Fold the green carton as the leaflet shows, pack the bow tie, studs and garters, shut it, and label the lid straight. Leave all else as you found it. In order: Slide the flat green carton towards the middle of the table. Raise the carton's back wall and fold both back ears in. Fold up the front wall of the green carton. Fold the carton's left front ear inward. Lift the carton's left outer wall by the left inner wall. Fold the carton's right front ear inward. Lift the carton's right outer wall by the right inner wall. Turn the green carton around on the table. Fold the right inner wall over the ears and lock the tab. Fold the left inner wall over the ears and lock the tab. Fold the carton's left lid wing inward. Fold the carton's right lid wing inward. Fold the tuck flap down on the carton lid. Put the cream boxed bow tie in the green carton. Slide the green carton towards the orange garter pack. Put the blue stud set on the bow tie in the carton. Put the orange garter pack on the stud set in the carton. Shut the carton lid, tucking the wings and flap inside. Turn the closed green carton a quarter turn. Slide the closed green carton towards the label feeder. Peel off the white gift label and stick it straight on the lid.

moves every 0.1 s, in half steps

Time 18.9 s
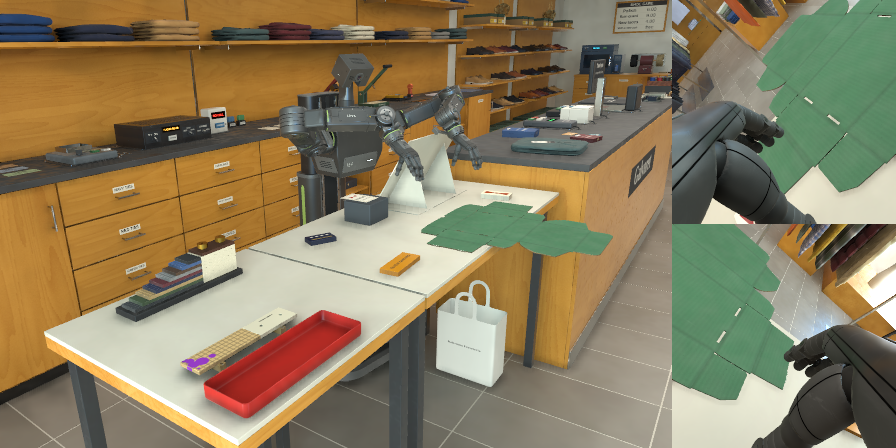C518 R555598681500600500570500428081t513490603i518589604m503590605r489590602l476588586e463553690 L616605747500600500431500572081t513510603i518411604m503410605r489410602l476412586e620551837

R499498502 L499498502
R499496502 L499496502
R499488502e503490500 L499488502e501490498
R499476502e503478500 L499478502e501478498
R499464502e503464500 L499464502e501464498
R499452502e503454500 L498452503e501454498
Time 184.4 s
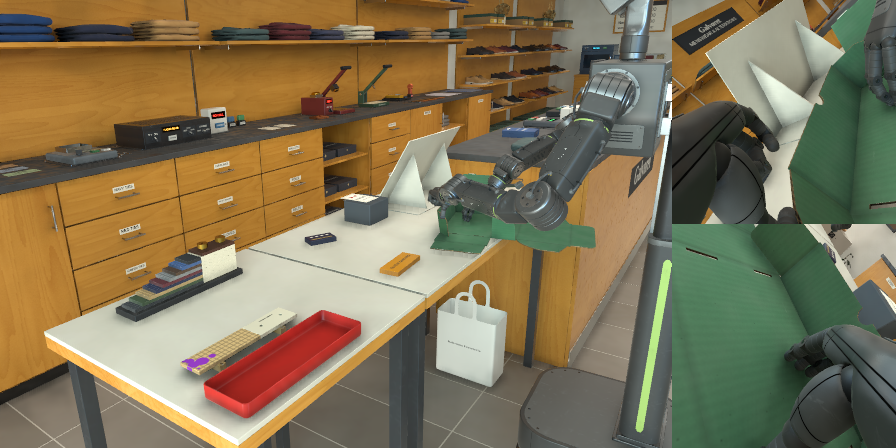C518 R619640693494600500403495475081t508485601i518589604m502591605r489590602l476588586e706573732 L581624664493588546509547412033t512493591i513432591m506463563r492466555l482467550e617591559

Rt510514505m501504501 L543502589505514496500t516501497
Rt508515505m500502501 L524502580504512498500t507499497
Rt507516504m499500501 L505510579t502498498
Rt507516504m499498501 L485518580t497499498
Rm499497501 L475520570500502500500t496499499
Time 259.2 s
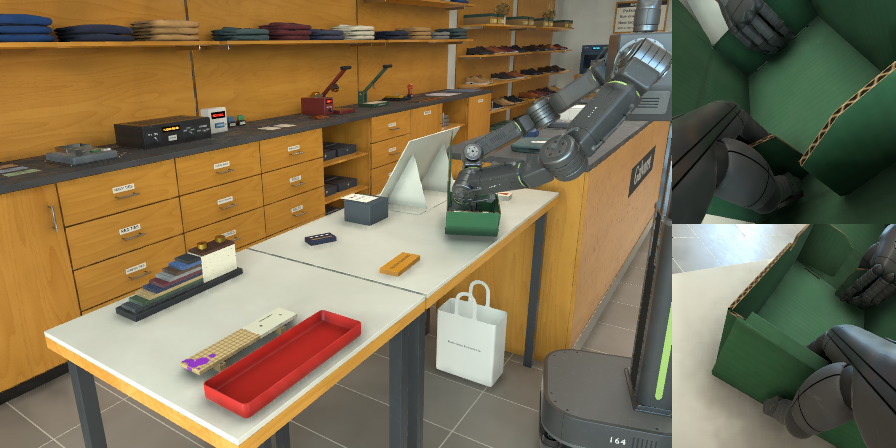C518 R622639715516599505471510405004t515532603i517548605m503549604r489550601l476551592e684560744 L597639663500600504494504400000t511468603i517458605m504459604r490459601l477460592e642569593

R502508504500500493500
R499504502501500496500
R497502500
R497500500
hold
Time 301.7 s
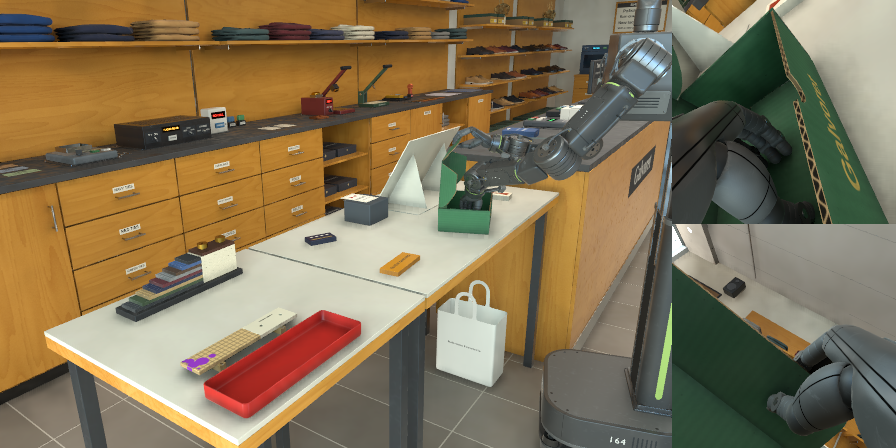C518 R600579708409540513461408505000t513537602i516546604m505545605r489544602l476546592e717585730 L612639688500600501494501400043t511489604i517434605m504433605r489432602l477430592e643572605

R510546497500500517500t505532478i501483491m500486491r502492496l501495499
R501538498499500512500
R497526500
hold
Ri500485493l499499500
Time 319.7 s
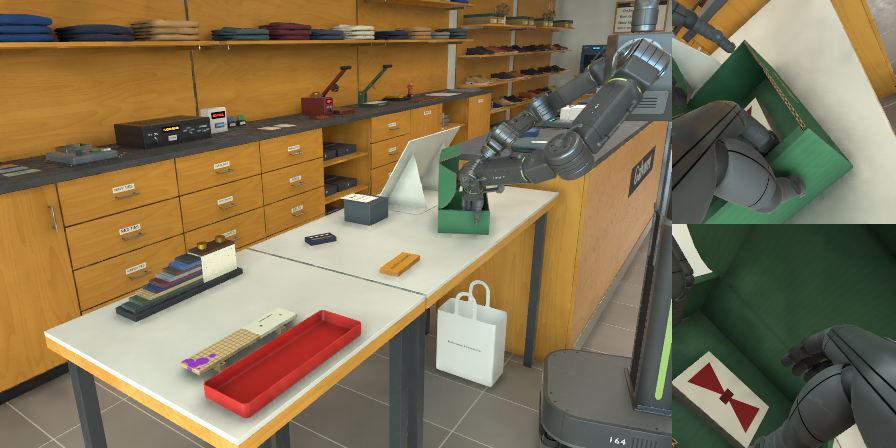C518 R612613697497600500400497508074t513496604i518583605m503583605r489583602l477580590e685556749 L607631660501600503474503403004t513471605i518455606m503455605r489455602l477455592e642566583

R571460608500468500500e583438612 Lt503465481i498523488
R573462615500466500500
R575464616500464500500
R575464616500464500500
R575464616498464499500 L507500497500500500500
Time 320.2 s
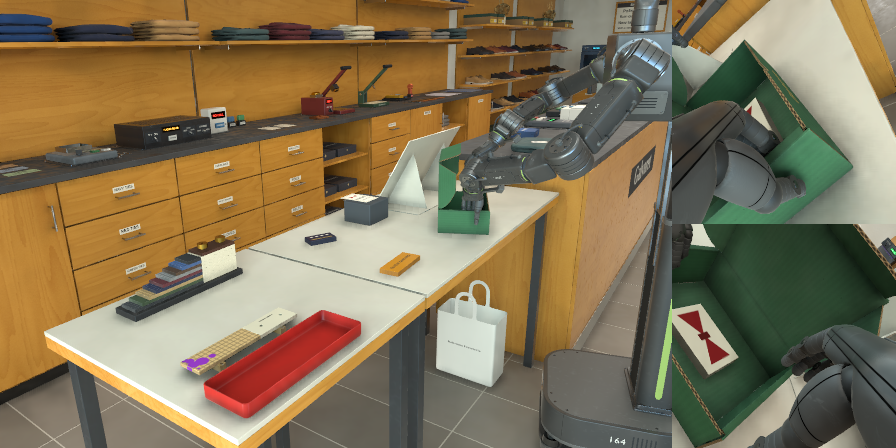C518 R625606720496600500401496485074t513496604i518583605m503583605r489583602l477580590e703544770 L607631661501600502475503403004t513471605i518455606m503455605r489455602l477455592e642566583

R575464616498466499500 L519498491500502500500
R575464616498466499500 L533498484500504500500
R574462613500466500500 L542498478e510494468
R574462613500466500500 L547498475500506500500
R573462615500466500500 L547498475500506500500
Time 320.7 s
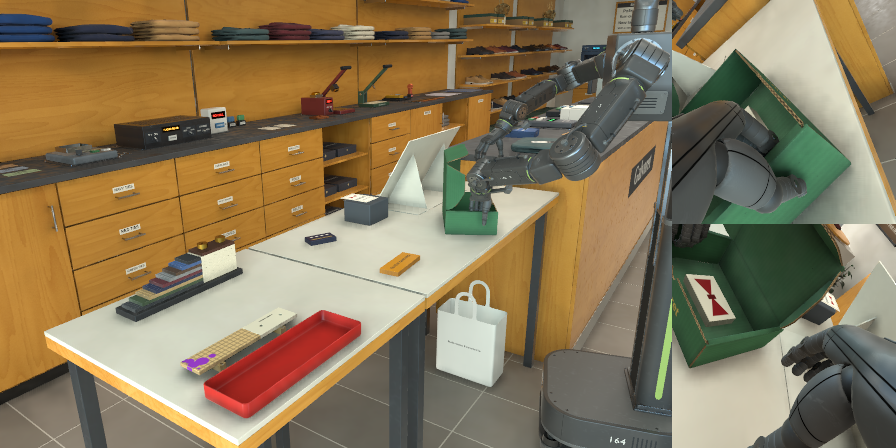C518 R640599742498600499408497462074t513496604i518583605m503583605r489583602l477580590e723528780 L613631657501600502472502404003t514471605i518454606m503455605r489456601l477456592e644565578

R565466606500470500500 L547498475500506500500
R545474575 L547498475500506500500
R524486542499488502500 L547498475500506500500
R510494514 L547498475500506500500t500465481i497525487r500501500l500501500
R503498502500498500500 L546498473500506500500
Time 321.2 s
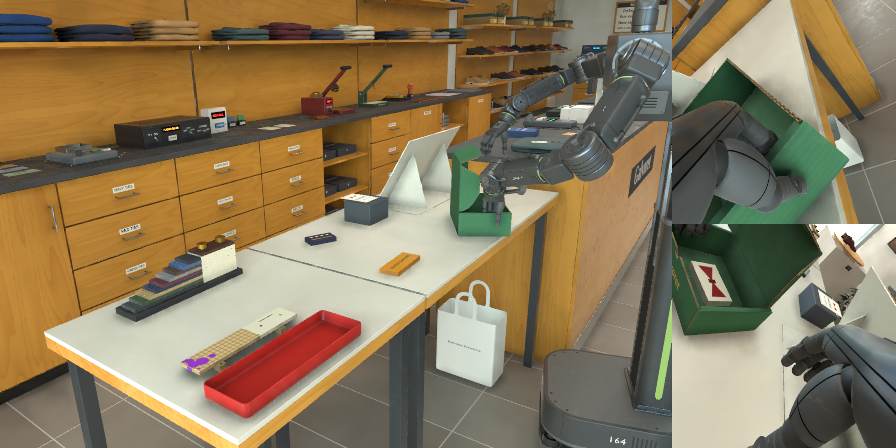C518 R647595754497600498413496451074t513496604i518583605m503583605r489583602l477580590e734522781 L622631653501600502469502405003t515470605i518454606m503456605r490457601l477456592e648564571

L547498475500508500500
L543498477
L531498483
hold
hold
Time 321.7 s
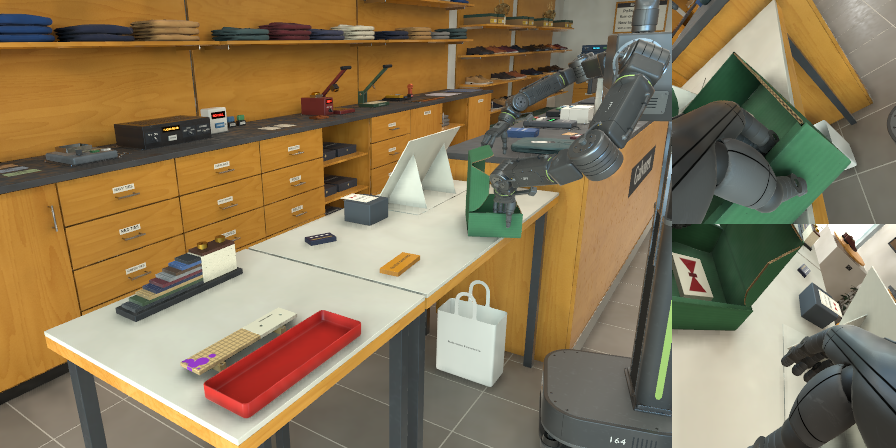C518 R647595754497600498413497451074t513496604i518583605m503583605r489583602l477580590e734522781 L629631649500600502466502406003t514470605i519454606m503455605r489457602l477457592e650563566

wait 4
R502498497 Lt499466481l500501500
hold
hold
hold
B502503498
B506509494
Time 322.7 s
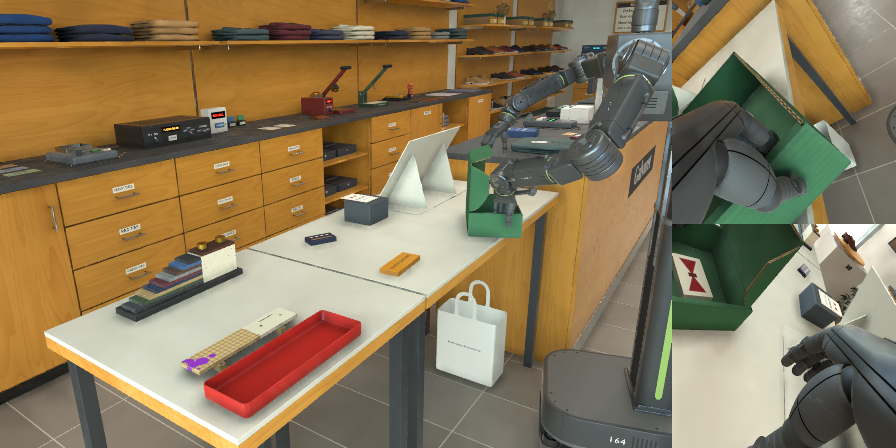C518 R647595754497600498413497451074t513496604i518583605m503583605r489583602l477580590e734522780 L628631649501600502466502406003t514471605i519454606m503455605r489457602l477458592e650563565

B511518488
B516527483
R496498492 L496502495 B522535478
Lt499465481m502509495l501502499 B527542474
B531548470
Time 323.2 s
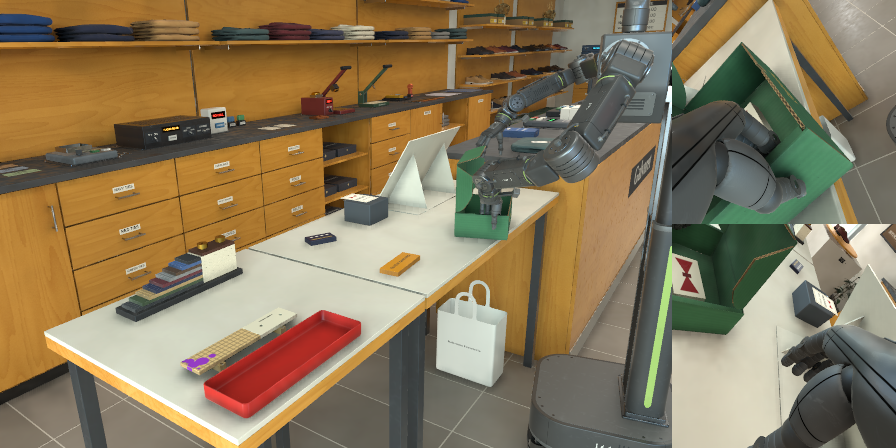C518 R640595748497600498410497457074t513496604i518583605m503583605r489583602l477580590e728522770 L615631646501600502460502409003t513471605i519455606m503455605r489456602l476456592e631563561

B534552467
Lm499506497 B537556464
B538559462
B539560462
L500498497501500498500 B539559462
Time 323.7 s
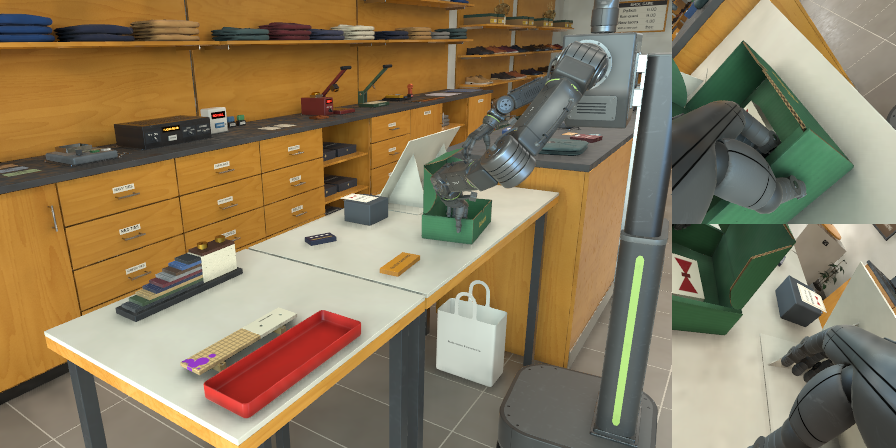C518 R625595739497600499405497469074t513496604i518583605m503583605r489583602l477580590e715522749 L586631641501600502448502415004t513471605i519456606m504455605r489455602l477457592e591563554

Lm500507496r501503499l502503499 B538558463
B536556464
L503498500 B533552467
B530546470
B526540474
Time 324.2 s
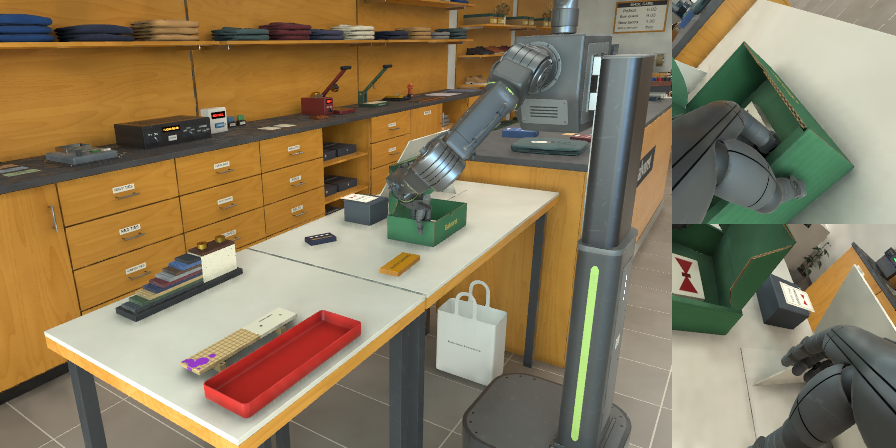C518 R609595732497600499402497481074t513496604i518583605m503583605r489583602l477580590e701522731 L559631639502600502438503422004t513471605i519456606m503455605r490455602l477456592e553563553

B521533479
B516525484
B510516490
B505508495
hold
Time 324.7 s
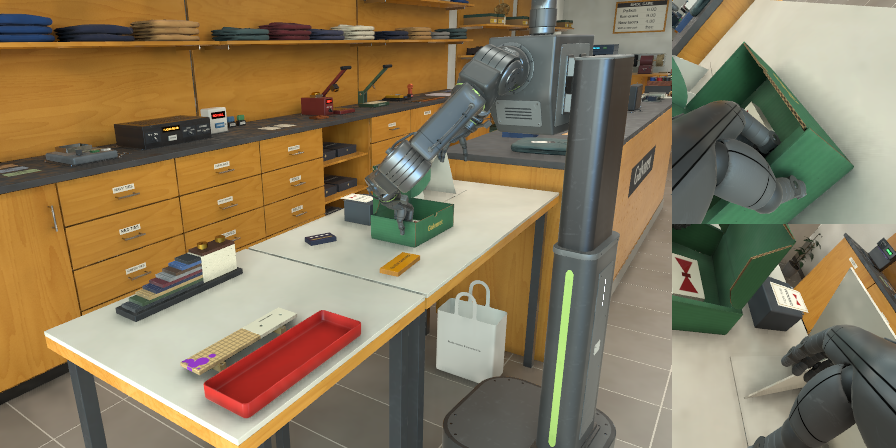C518 R602595730497600499401497486074t513496604i518583605m503583605r489583602l477580590e694522724 L547631640502600502434503425004t513471605i519456606m503455605r490456602l477457592e537563554

hold
hold
hold
hold
hold
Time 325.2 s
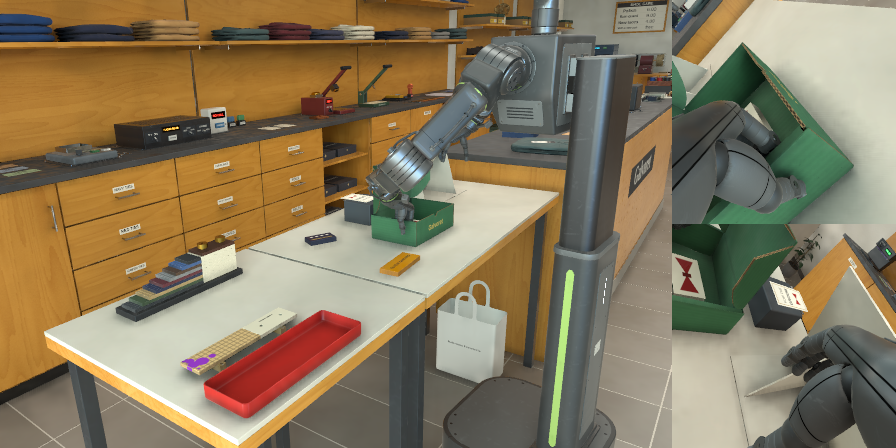C518 R603595730497600499401497487074t513496604i518583605m503583605r489583602l477580590e694522724 L548631640502600502434503425004t513471605i519455606m503455605r490456602l477457592e538563554

hold
hold
hold
Lt501465481i497524487
hold
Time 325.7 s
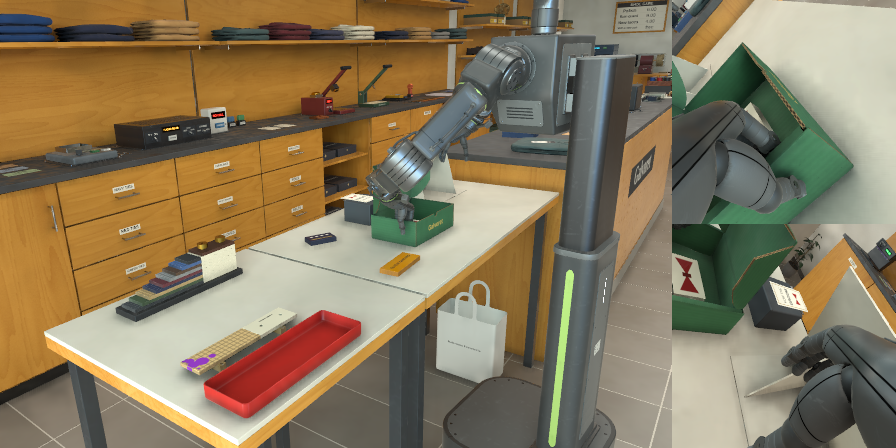C518 R603595730497600499401497487074t513496604i518583605m503583605r489583602l477580590e694522724 L548631640502600502434503425004t513471605i518455606m503455605r490456602l477457592e538563554

hold
Lt500477491i499515493m500504498r500502499l501502499
Lt500496499i500503499m500501500r500501500l501500500
Lt500501500i501499500m500499500r500499500l500499500
Lt500501500i503499500m500498500r500498500l500498500
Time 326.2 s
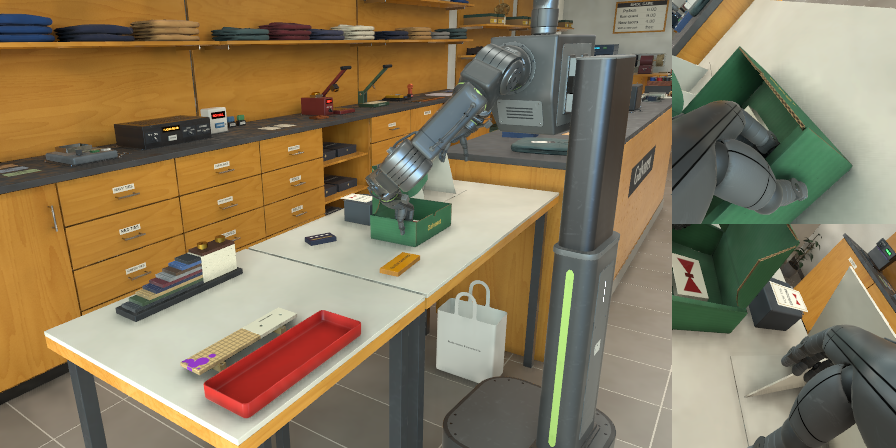C518 R603595730497600499401497486074t513496604i518583605m503583605r489583602l477580590e694522724 L548631640502600502434503425007t513474605i517454606m503454606r490455602l477456592e537563554

Lt500501500i501498500m500498500r500497500l500497500
Lt500502500i501498500m500497500r500497500l500496500
Lt500505499i501490499m500493500r500492500l500489500
Lt500510499i500487499m500488500r500492500l500486500
Lt500513499i500484499m500486500r500488500l500483500
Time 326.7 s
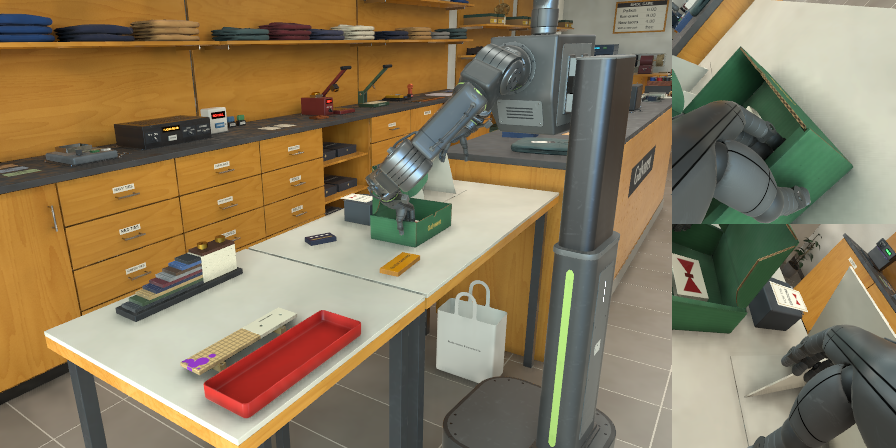C518 R603595730497600499401497486074t513496604i518583605m503583605r489583602l477580590e694522724 L548631640502600502434503425019t513478605i518446606m503447605r489448602l477446592e537563554

Lt500515500i499484500m500482500r500485500l499483500
Lt500516500i500483500m500482500r500482500l499482499
Lt500518500i500482500m500481500r500478500l500482497
Lt500516499i500486500m500483499r500483500l501485495
Lt500510500i500490500r500487500
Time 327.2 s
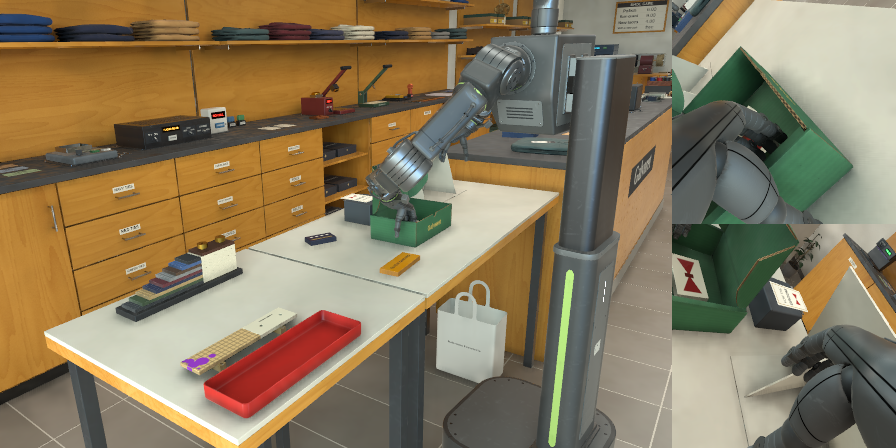C518 R603595730497600499401497486074t513496604i518583605m503583605r489583602l477580590e694522724 L548631640502600502434503425074t513505604i518418606m503418605r489420603l476418589e537563554

Lr500493500
Lm500498500
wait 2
L502490497
L505468493
L506444492
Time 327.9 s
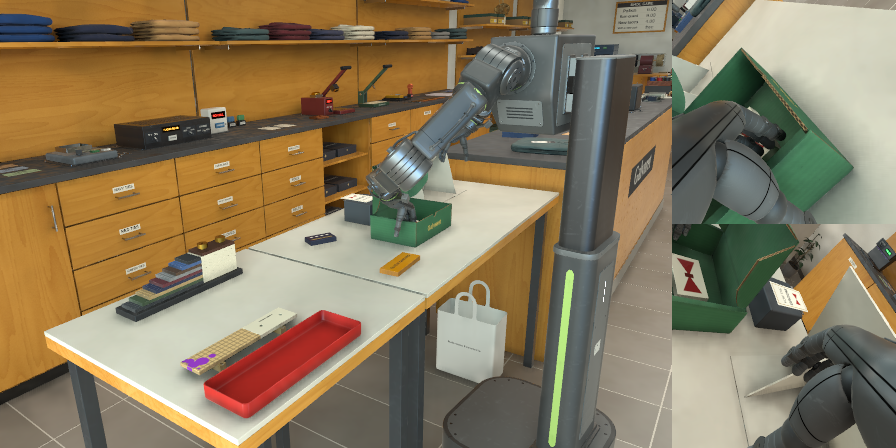C518 R603595730497600499401497486074t513496604i518583605m503583605r489583602l477580590e694522724 L548630640502600502434503425080t513507604i518415606m503414605r489415603l477415587e537562553

L508430489500498500500
L501432481500494500500
L485446465500482500500
L467464450500470500500
L452480437500460500500
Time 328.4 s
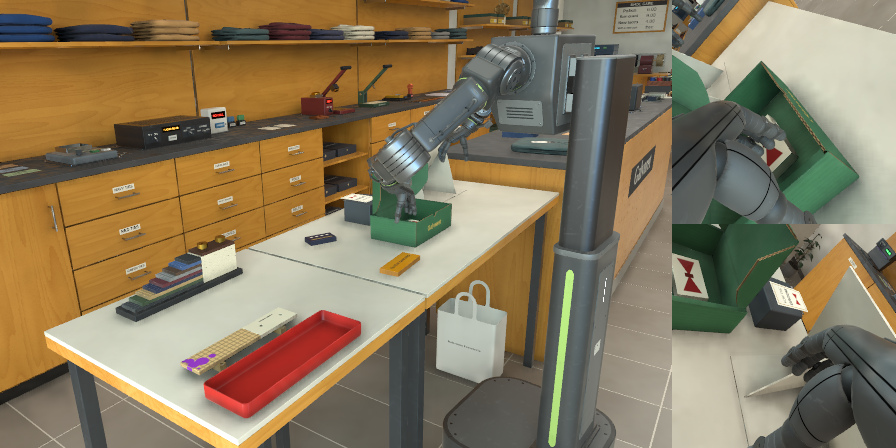C518 R603595730497600499401497486074t513496604i518583605m503583605r489583602l477580590e694522724 L546618635502600502440503420080t513507604i518415606m503414605r489414603l477415587e535556546

L445488429500454500500
L442490425500452500500
L441492427500452500500
L442492430500452500500
L438494439500452500500
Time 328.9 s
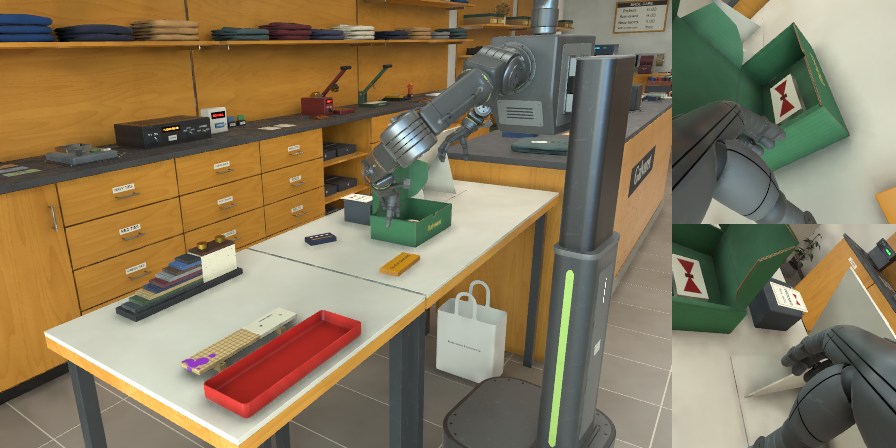C518 R603595730497600499401497487074t513496604i518583605m503583605r489583602l477580590e694522724 L535616622501600503468503405080t513507604i518415606m503414605r489414603l477415587e536543532

L432496462500454500500
L423500492500456500500
L413504529500458500500
L406506561500458500500
L401508582499460502500
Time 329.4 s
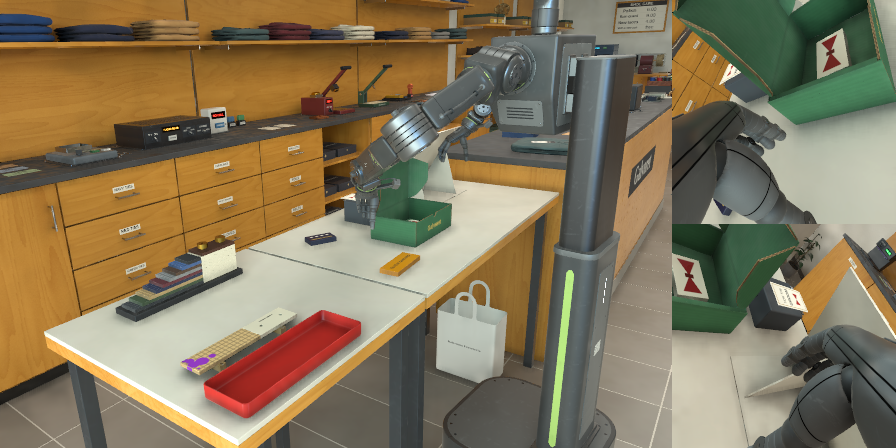C518 R603595730497600499401497487074t513496604i518583605m503583605r489583602l477580590e694522724 L521616619501600503495503400080t513507604i518415606m503414605r489414603l477415587e536542532

L400510591499460502500
L397510594500460503500
L398508597500460503500
L398508597500460503500
L399510595500460503500
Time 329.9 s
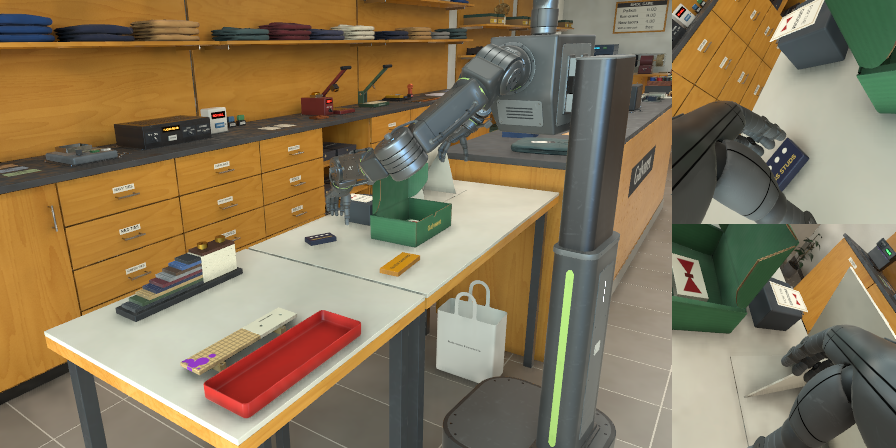C518 R603595730497600499401497486074t513496604i518583605m503583605r489583602l477580590e694522724 L499618639500600503525502403080t513507604i518415606m503414605r489414603l477415587e534556550

L404514591500462503500
L416526581500468503500
L443548557499478502500
L467558533499486502500
L487546515
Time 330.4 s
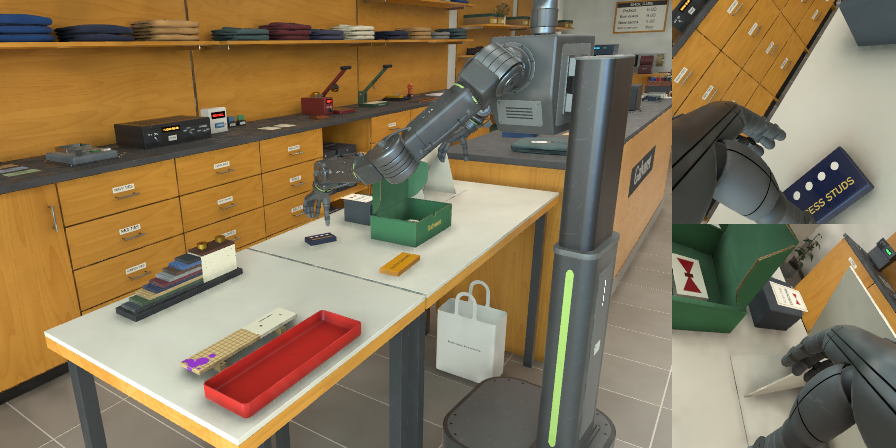C518 R603595730497600499401497487074t513496604i518583605m503583605r489583602l477580590e694522724 L483625653500600502544502410080t513507604i518415606m503414605r489414603l477415587e533562571

L497526505
hold
hold
hold
L504520498t500498500i500499500m500502500l500498499
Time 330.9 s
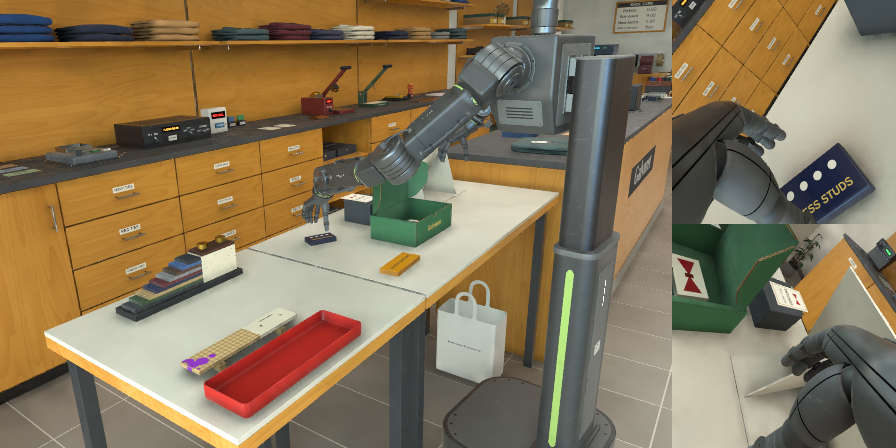C518 R603595730497600499401497487074t513496604i518583605m503583605r489583602l477580590e694522724 L483628654499600502545502411080t513507604i518415606m503414605r489414603l477415587e534563574

L505542496t500495500i500503500m500505500r500504499l500500501
L508560496t500495500i500503500m500505500
L506562495t500495500i500502500m500505500r500504500
L505546496t500495500i500499499m500505500r500505500l500505502
Lt500495500i500497498m500505500r500506500l500505502
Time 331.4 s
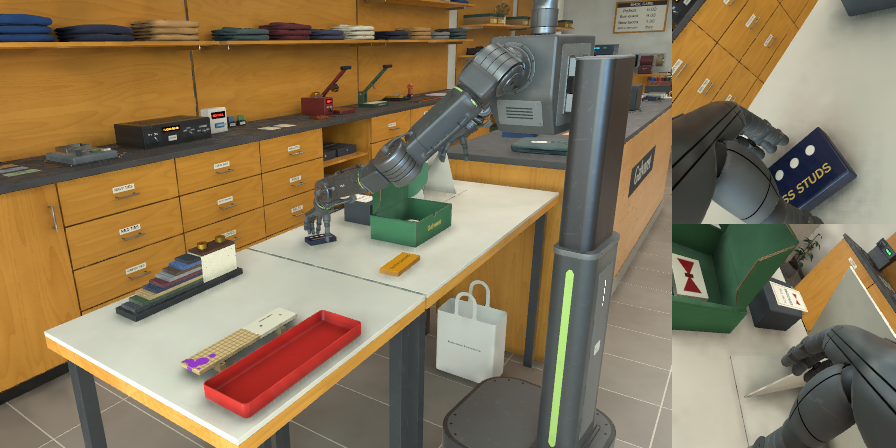C518 R603595730497600499401497486074t513496604i518583605m503583605r489583602l477580590e694522724 L484638654499600502545502411067t513500605i518421607m503421605r489420602l477418589e536566578

Lt500495500i500492498m500505500l500505502
Lt500495500m500505500r500505500l500506501
Lt500495500m500505500r500505500l499505501
Lt500496500m500505500r500505500l499504500
Lt500496500m500505500r500505500l499500499
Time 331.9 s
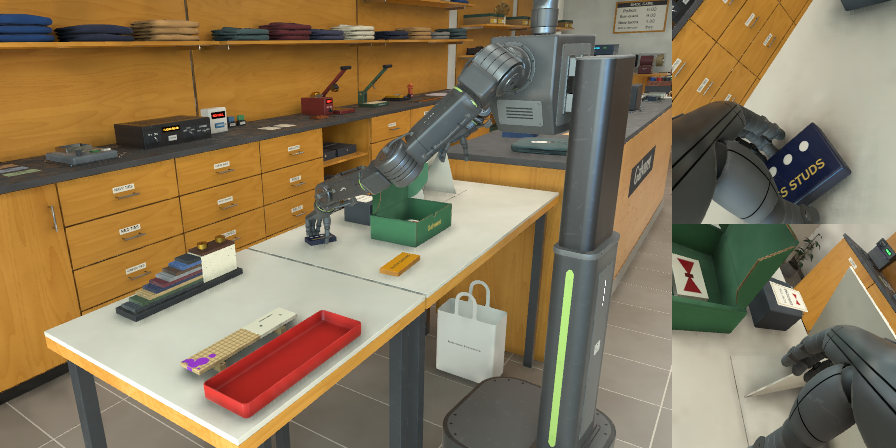C518 R603595730497600499401497487074t513496604i518583605m503583605r489583602l477580590e694522724 L484639654499600502545502411060t513493605i518413605m503428605r489428602l478431593e536566578

Lt500496500m500505500r500505500l499498498
Lt500496500m500505500r500505500
Lt500498500i500501500m500501500r500496500l500495498
Lt500489499i500506502m500502500l500495499
Lt500481497i500510502m500503499
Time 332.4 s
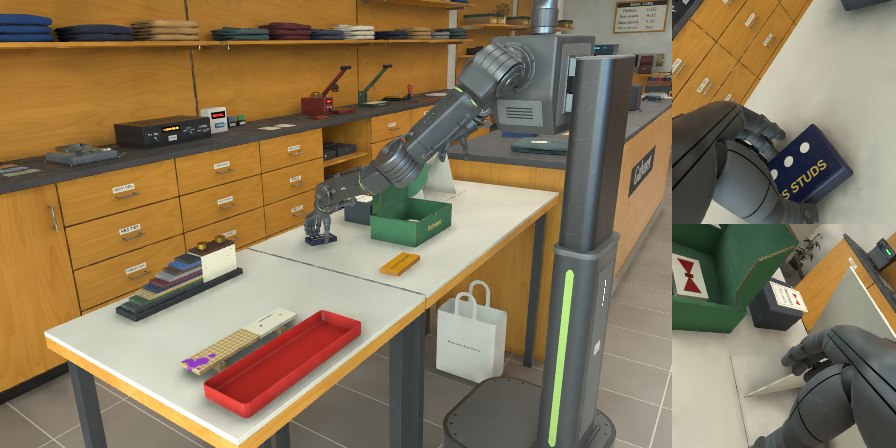C518 R603595730497600499401497486074t513496604i518583605m503583605r489583602l477580590e694522724 L484639654499600502545502411055t513490605i518415605m503431605r489429602l477427591e536566578

Lt501479497i500510503m500506499
L502494497t500482497i500509501m501511498r500503500l500501500
L502472497i500506500m501515497l500503500
L502448494t499485497m501517497r500505500
L499436480e480478452
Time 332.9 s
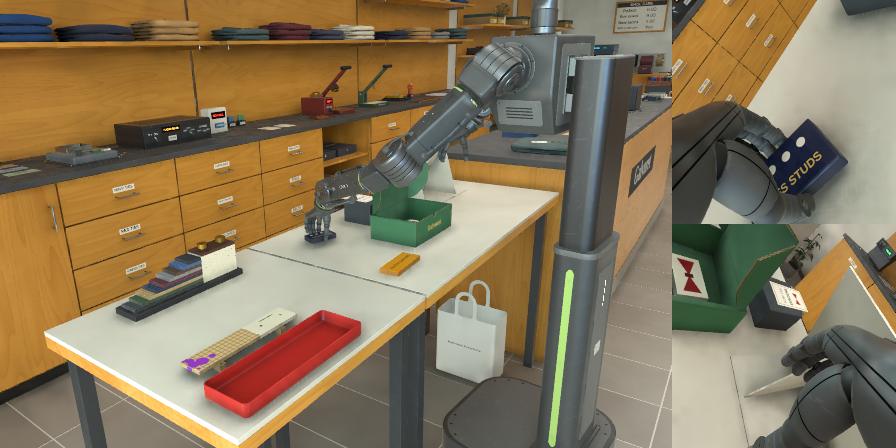C518 R603595730497600499401497486074t513496604i518583605m503583605r489583602l477580590e694522724 L484636653499600502545502411045t514484604i518426607m503428605r489428602l477428591e536566576

L496440461t498483496
L493452437
L491462418
L491470408
L491474408
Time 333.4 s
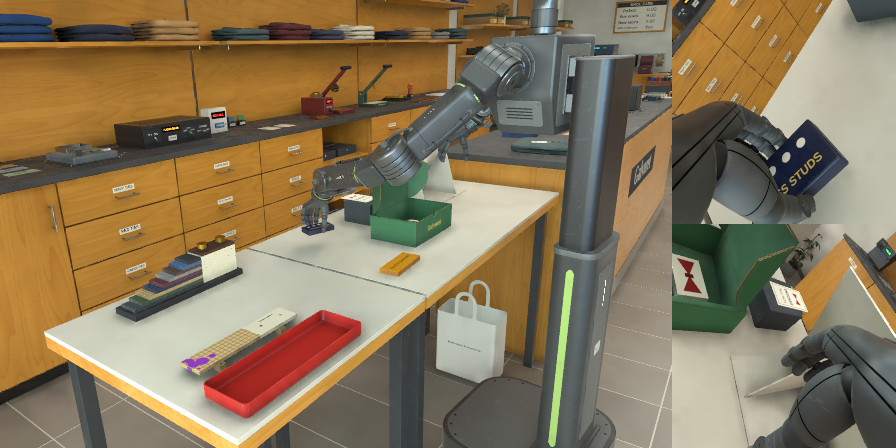C518 R603595730497600499401497486074t513496604i518583605m503583605r489583602l477580590e694522724 L482627642499600502545502411045t514485604i518426607m503429605r489429602l477428591e533561562

L495482431
hold
hold
hold
Lt497483496i500501500r501503500
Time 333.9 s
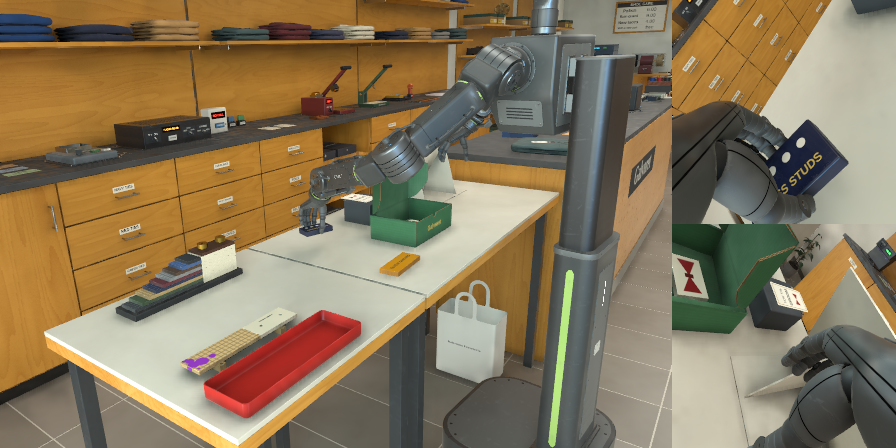C518 R603595730497600499401497487074t513496604i518583605m503583605r489583602l477580590e694522724 L481625634499600502545502411045t514485604i518426607m503429605r489429602l477428591e533558554

hold
B498496501
B492486502
B485471504
B479459505
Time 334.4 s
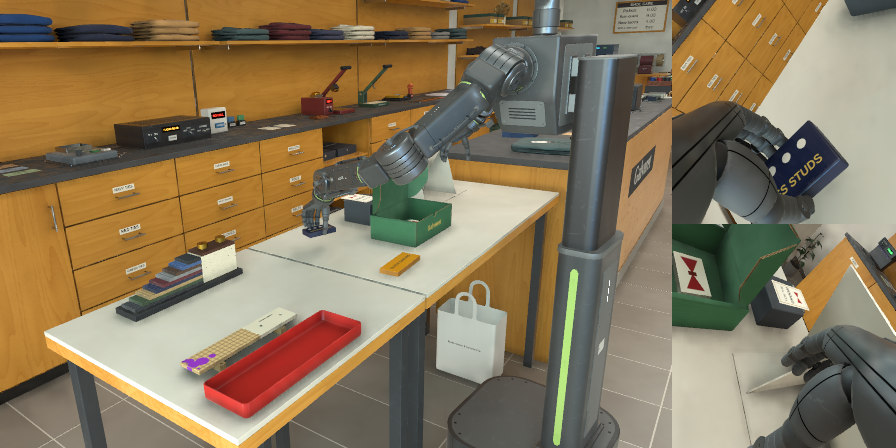C518 R606595731498600500401498486074t513496604i518583605m503583605r489583602l477580590e699522726 L486626634500600502546502411045t513485604i518426607m503429605r490429602l477428591e539558556

B476454505
B477457505
B482465504
B490480503
hold
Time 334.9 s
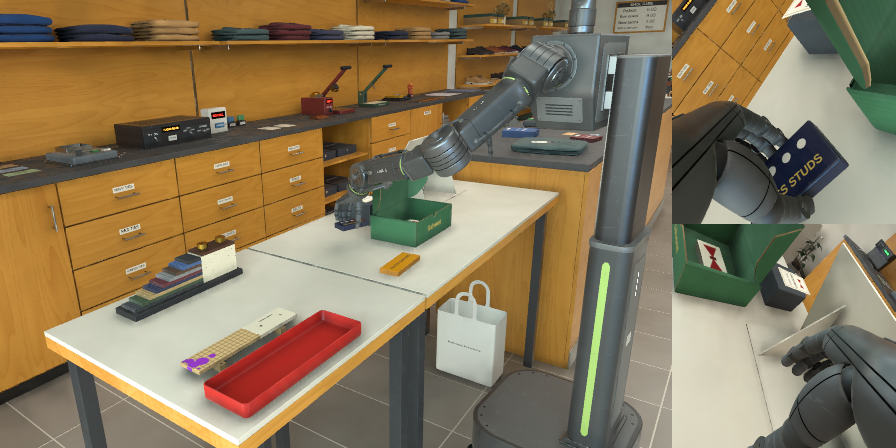C518 R628595740496600499401496484074t513496604i518583605m503583605r489583602l477580590e717522735 L509624641498600502547502412045t513485604i518426607m503429605r490429602l477428591e560558562

hold
hold
hold
hold
hold
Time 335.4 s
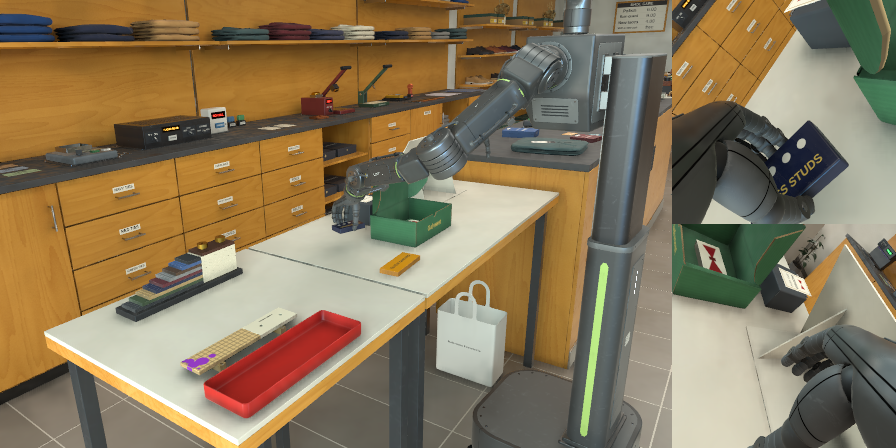C518 R625595739497600499401497484074t513496604i518583605m503583605r489583602l477580590e717522735 L506625639499600502547502412045t513485604i518426607m503429605r490429602l477428591e560558562

hold
hold
hold
Lt497482496m502515497r500503500
hold
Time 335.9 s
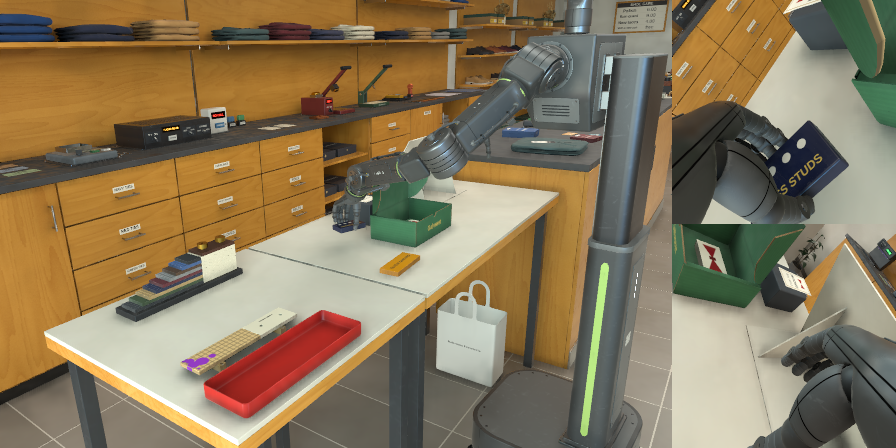C518 R625595739497600499401497484074t513496604i518583605m503583605r489583602l477580590e717522735 L506625640499600502547502412045t513485604i518426607m503429605r490429602l477428591e560558562

hold
L530486467500498500500
L558474435500496500500
L583464407500494500500
L593458399500492500500
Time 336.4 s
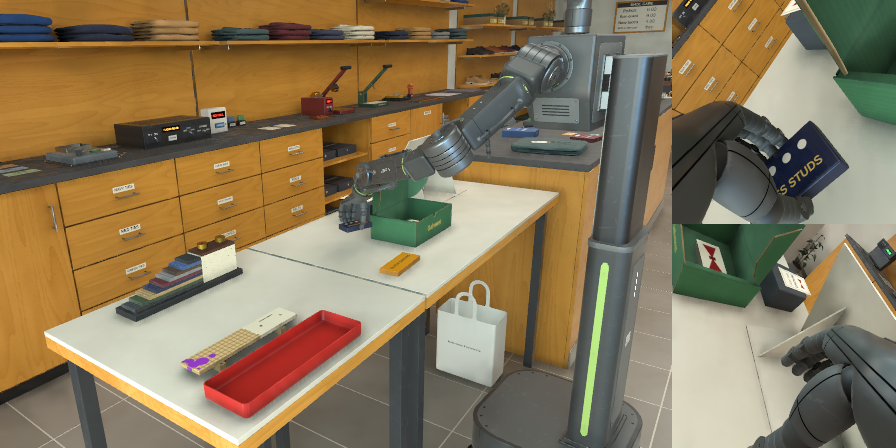C518 R626595739497600499401497484074t513496604i518583605m503583605r489583602l477580590e717522735 L511623635499600502548502412045t512485604i518427607m504429605r490429602l477428591e562554551

L599458408500492500500
L601462429501492498500
L606470467501490498500
L609478501501488498500
L613484538501486498500
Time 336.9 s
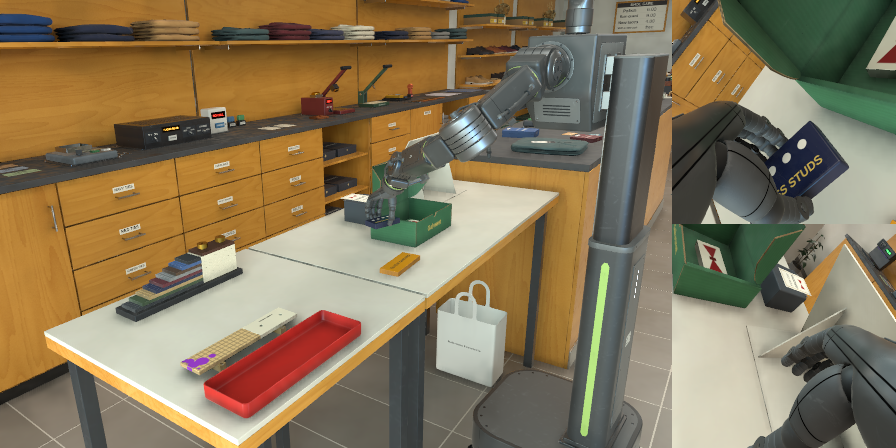C518 R626595739497600499401497484074t513496604i518583605m503583605r489583602l477580590e717522735 L532616621498600502554502416045t512485604i518427607m504429605r490429602l477428591e568543535

L612490564500484500500
L599492585500484500500t499482496m500515497
L586496600500484500500
L567498610500486500500
L551502619502486501500
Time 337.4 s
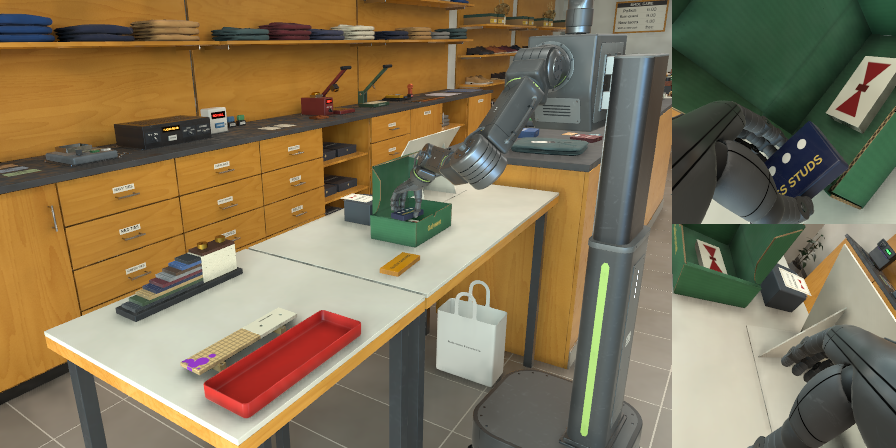C518 R626595739497600499401497484074t513496604i518583605m503583605r489583602l477580590e717522735 L551615636498600501563502422045t512485604i518427607m503429605r490429602l477428591e576562543

L539504625502488501500
L534506629502488501500
L533504631500488500500
L531504622500488500500
L523502589
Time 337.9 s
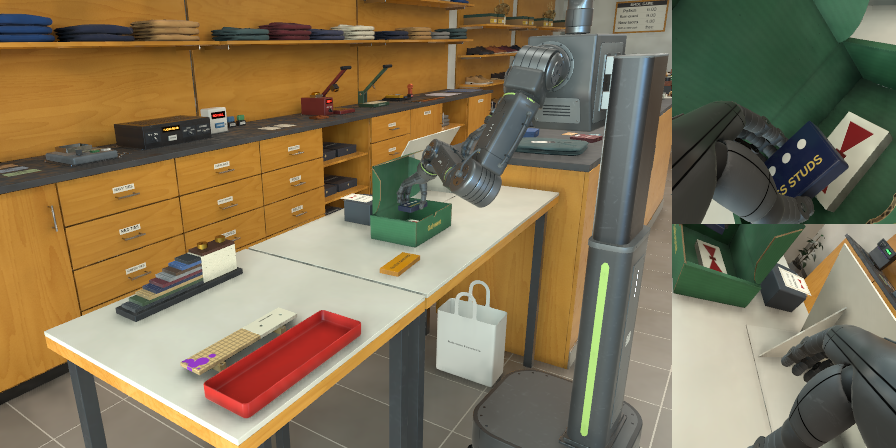C518 R626595739497600499401497484074t513496604i518583605m503583605r489583602l477580590e717522735 L558616662498600501570502428045t512485604i518427607m503429605r490429602l477428591e581579569

L514500549
Lt500482496
hold
hold
L500500497502500501500
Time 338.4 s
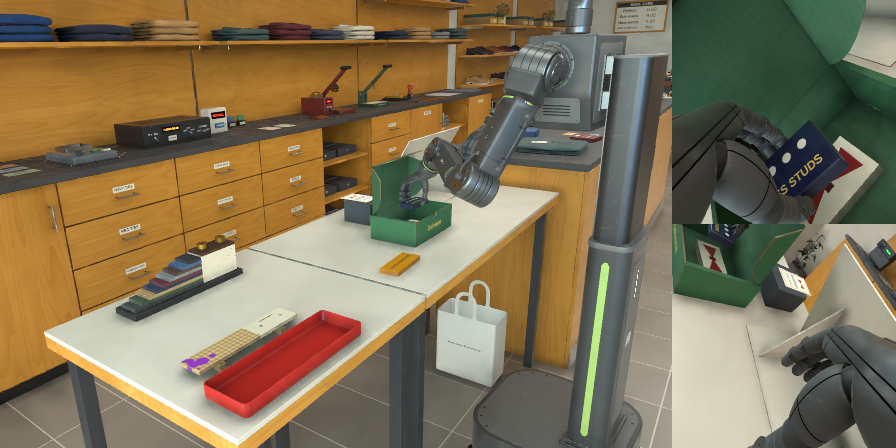C518 R626595739497600499401497484074t513496604i518583605m503583605r489583602l477580590e717522735 L560616668498600501571502430045t513485604i518427607m503429605r490429602l477428591e583581575

hold
hold
hold
L497520500500498500500
L495542504500494500500e506504509
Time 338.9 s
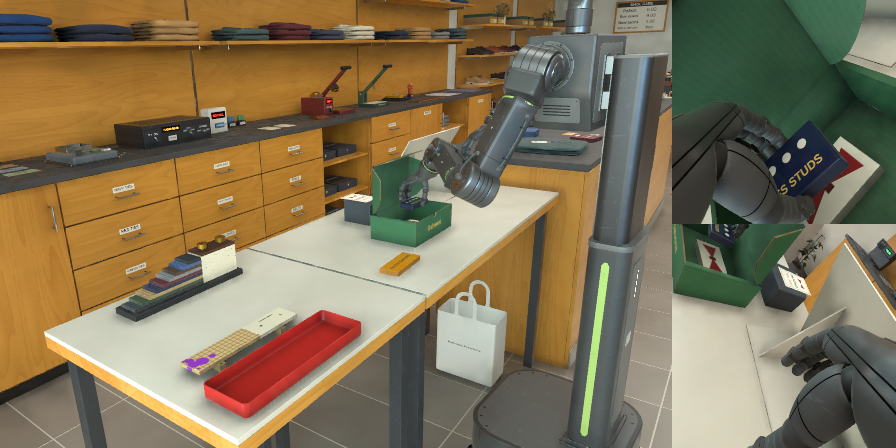C518 R626595739497600499401497484074t513496604i518583605m503583605r489583602l477580590e717522735 L559616668498600502571503430045t513485604i518427607m503429605r490429602l477428591e583581575

L493562507
L493566507500492500500
L493562507
L497554505
L498544503502498501500
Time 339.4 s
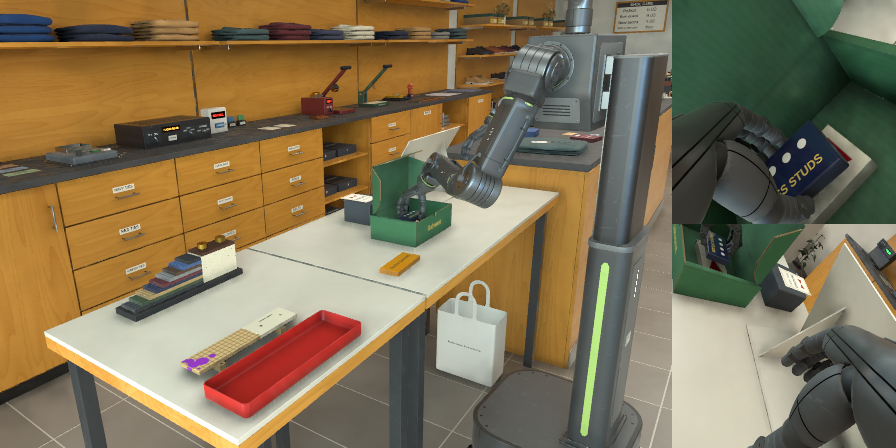C518 R626595739497600499401497484074t513496604i518583605m503583605r489583602l477580590e717522735 L558629670498600501574502433045t513485604i518427607m503429605r490429602l477428591e585582578

L500534500
hold
L500510497
hold
L500500497
